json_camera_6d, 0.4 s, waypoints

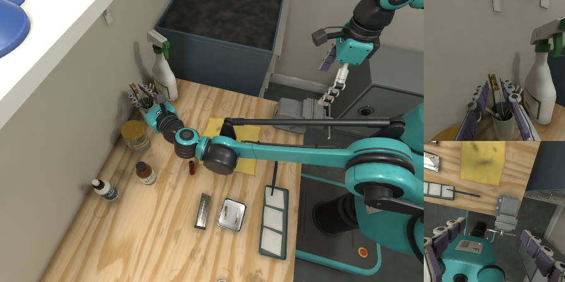R 304 -150 593, -4 47 88, 26 -85 47, 116. L -234 -155 688, -65 -63 42, 75 -61 25, 29. Camera 1498, 4 -47 -88
{"right": {"position": [0.304, -0.150, 0.593], "rotation": [-0.965, -0.247, 0.087, 0.259, -0.845, 0.467], "gripper": 0.116}, "left": {"position": [-0.234, -0.155, 0.688], "rotation": [-0.102, -0.477, -0.873, 0.751, -0.612, 0.247], "gripper": 0.029}}

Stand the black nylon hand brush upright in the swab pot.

{"right": {"position": [0.303, -0.150, 0.593], "rotation": [-0.965, -0.247, 0.087, 0.258, -0.846, 0.467], "gripper": 0.116}, "left": {"position": [-0.206, -0.128, 0.658], "rotation": [-0.101, -0.477, -0.873, 0.751, -0.612, 0.247], "gripper": 0.032}}
